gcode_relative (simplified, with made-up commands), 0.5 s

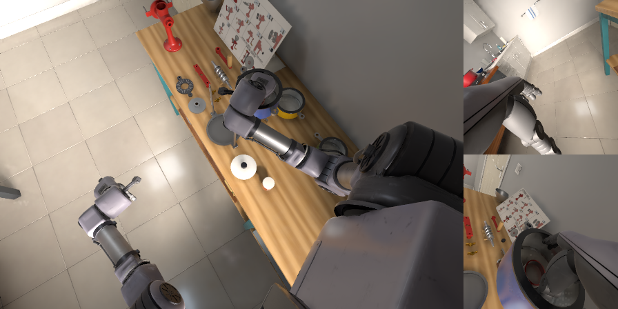R 364 -465 302, 1 -12 -99, 15 -98 12, 96, tips 9 -9 123, 28 122 117, 5 124 123, -11 40 66, -27 38 60. L 621 46 123, 0 0 -100, -100 0 0, 96, tips 15 12 123, 26 -105 124, 5 -106 125, -16 -106 122, -40 -102 103. Base. Camera 189 -45 971, 18 -28 -94, -84 -54 0

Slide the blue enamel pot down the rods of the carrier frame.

T1 G91 G1 X90.3 Y51.5 Z0.9 A0.7 B0.5 C0.9 S96.0
